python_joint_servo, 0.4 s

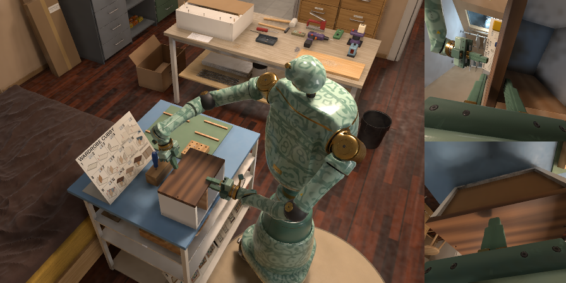R joints 61 42 -59 64 119 -112 -69, 507 -322 223, -16 26 -95, -85 -53 -1, 0. L joints 47 5 -107 72 -73 -45 -119, 405 -179 185, 53 -85 0, -1 0 -100, 34. Torso joints 451. Base. Camera 1001 823 1562, -38 -62 -69, -85 52 0
right.servo_j([1.062, 0.733, -1.031, 1.122, 2.082, -1.950, -1.212])
right.gripper.move(0.000)
left.servo_j([0.828, 0.082, -1.870, 1.251, -1.269, -0.781, -2.072])
left.gripper.move(0.034)
torso.move(0.451)
base.move(0.000, 0.000, 0.000)

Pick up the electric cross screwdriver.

right.servo_j([1.135, 0.795, -1.024, 1.111, 2.136, -2.048, -1.205])
left.servo_j([0.805, 0.231, -1.888, 1.446, -1.251, -0.830, -2.143])
